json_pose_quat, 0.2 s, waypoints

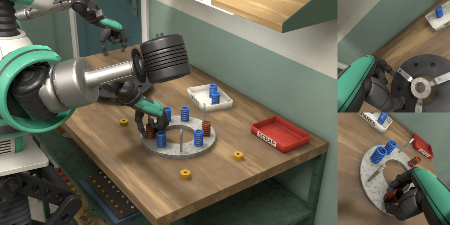R 396 -118 35, -1 -1 -100, 96 -28 -1, 20, tips 15 27 124, 24 62 126, 6 63 125, -10 40 64, -21 39 58. L 487 274 146, 1 0 -100, -100 -1 -1, 33, tips 15 -13 124, 15 -80 125, 6 -44 75, -10 -40 67, -22 -39 60. Base. Camera -251 -1190 796, 48 73 -48, 83 -55 0
{"right": {"position": [0.396, -0.118, 0.035], "rotation": [0.001, 0.800, 0.600, -0.008], "gripper": 0.020, "thumb": [0.015, 0.027, 0.124], "index": [0.024, 0.062, 0.126], "middle": [0.006, 0.063, 0.125], "ring": [-0.010, 0.040, 0.064], "little": [-0.021, 0.039, 0.058]}, "left": {"position": [0.487, 0.274, 0.146], "rotation": [0.002, -0.710, 0.705, -0.003], "gripper": 0.033, "thumb": [0.015, -0.013, 0.124], "index": [0.015, -0.080, 0.125], "middle": [0.006, -0.044, 0.075], "ring": [-0.010, -0.040, 0.067], "little": [-0.022, -0.039, 0.060]}, "base": [0.000, 0.000, 0.000]}

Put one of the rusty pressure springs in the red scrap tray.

{"right": {"position": [0.396, -0.118, 0.040], "gripper": 0.005, "thumb": [0.016, 0.038, 0.122], "index": [0.023, 0.055, 0.124], "middle": [0.006, 0.059, 0.124], "ring": [-0.010, 0.040, 0.061], "little": [-0.021, 0.039, 0.057]}, "left": {"position": [0.488, 0.274, 0.146], "rotation": [-0.005, -0.709, 0.705, -0.006], "gripper": 0.034, "middle": [0.007, -0.044, 0.074], "ring": [-0.010, -0.041, 0.066], "little": [-0.021, -0.039, 0.059]}}
